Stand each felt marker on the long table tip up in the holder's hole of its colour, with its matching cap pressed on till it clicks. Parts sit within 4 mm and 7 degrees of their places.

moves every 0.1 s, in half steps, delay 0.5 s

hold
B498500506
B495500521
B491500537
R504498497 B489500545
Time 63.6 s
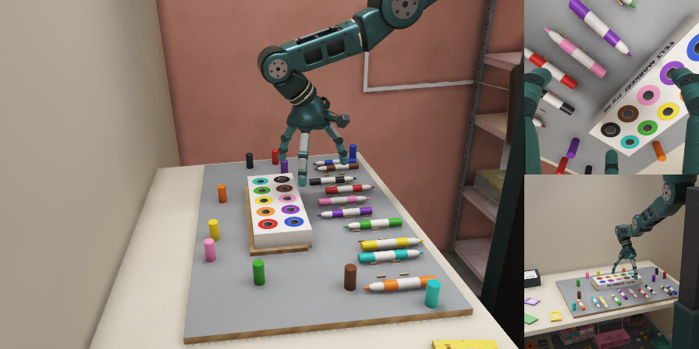C524 R521592468500600500403500475148t500416653i573542653m427542653e565510472

B490500540
B494500525
hold
R494502504
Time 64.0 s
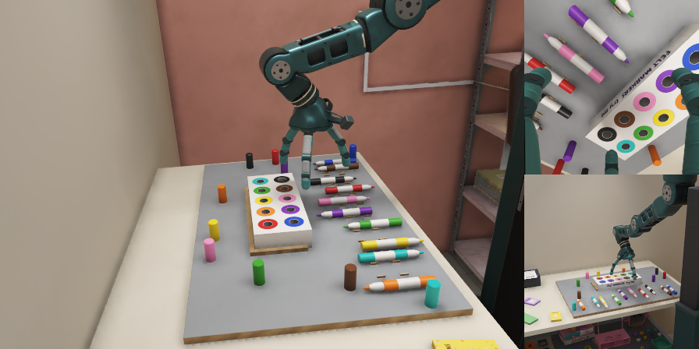C524 R524593461500600500405500469148t500416653i573542653m427542653e568510467

hold
hold
hold
hold
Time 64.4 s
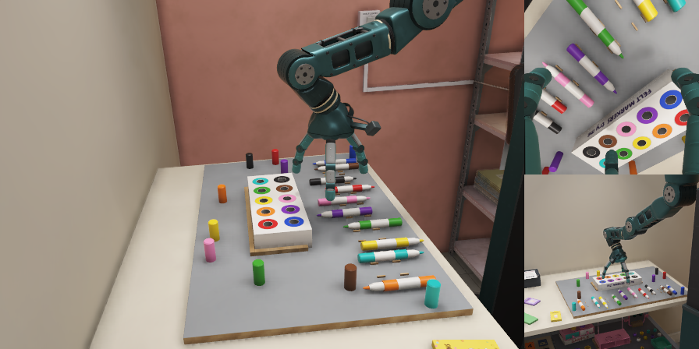C524 R531592451500600500408500461148t500416653i573542653m427542653e573510461

hold
hold
R497502501
hold
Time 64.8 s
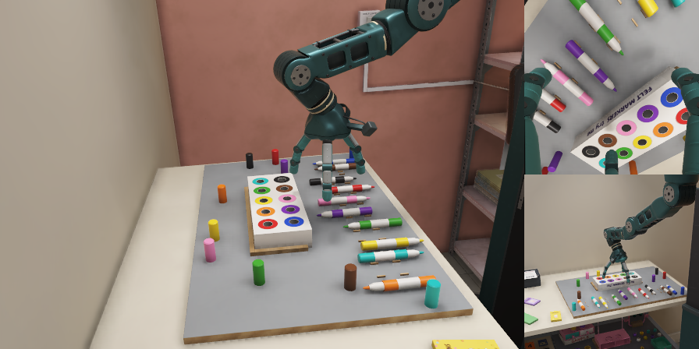C524 R529592452500600500408500462148t500416653i573542653m427542653e572510461

R499504502499504502500t500505500i495497500m505497500
R497512507495512506500t500511500i491495500m509495500
R494520513494518508500t500512500i490494500m510494500
R497520516494520508500t500509500i491495500m509495500
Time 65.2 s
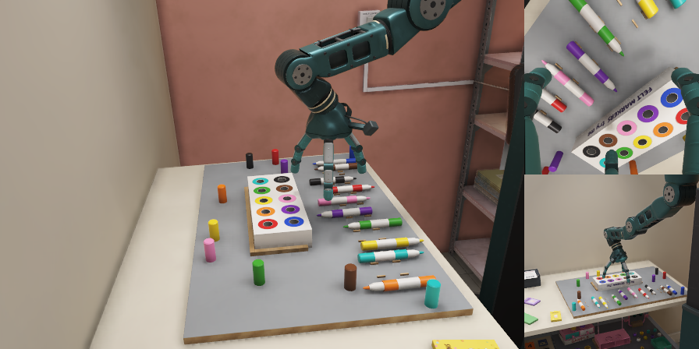C524 R529592452500600500408500462148t500416653i573542653m427542653e572510461

R500520518492522507500t500506500i491495500m509495500
R505524522492528507500t500505500i491495500m509495500
R506524525491532509500t500505500i491495500m509495500
R510522525491534509500t500506500i491495500m509495500
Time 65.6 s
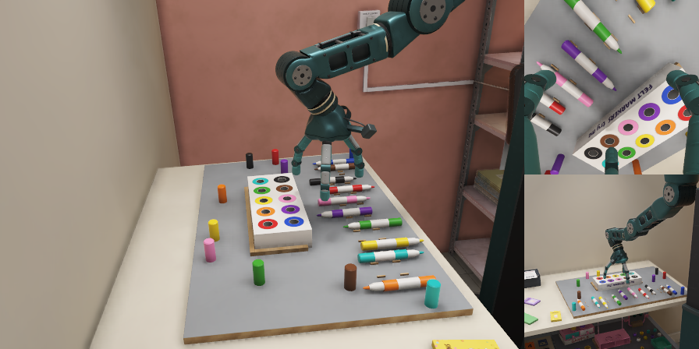C524 R529595453496600498405496469132t500426653i564537653m436537653e574513464

R514518526489534508500t500507500i490494500m510494500
R517516530489534508500t500508500i490494500m510494500
R521514532491534509500t500508500i490494500m510494500
R525510532491532509500t500508500i490494500m510494500
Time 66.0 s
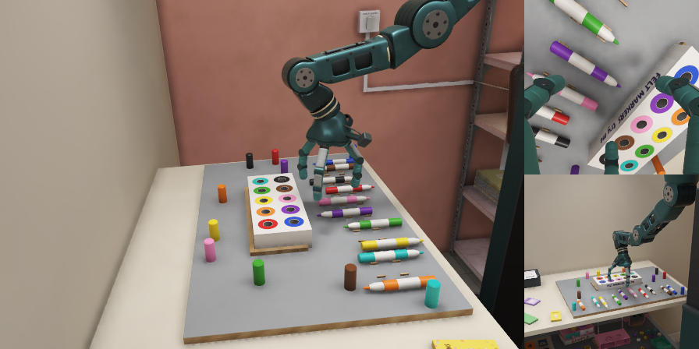C524 R529600458489599493401488490111t500433653i554531653m446531653e580522470

R529508531489532508500t500508500i490494500m510494500
R531508532489534508500t500508500i489494500m511494500
R531506532491534509500t500511500i489494500m511494500
R531504532491532509500t500512500i489494500m511494500
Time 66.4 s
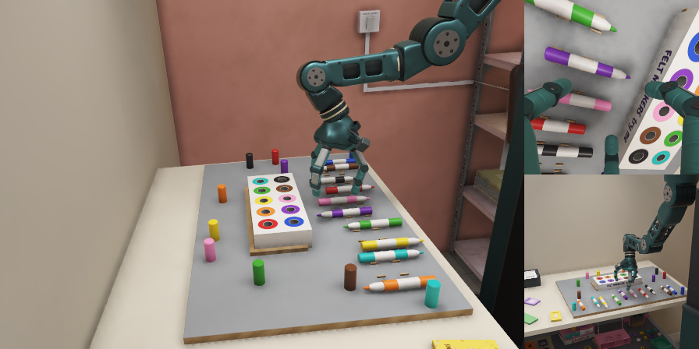C524 R532603464480598490403482517088t500442653i543525653m457525653e592532477

R530502530491532509500t500512500i490494500m510494500
R529502529491532509500t500513500i495497500m505497500
R527502528491532509500t500513499i496498499m504498499
R528500526491534509500t500504499i497498499m503498499
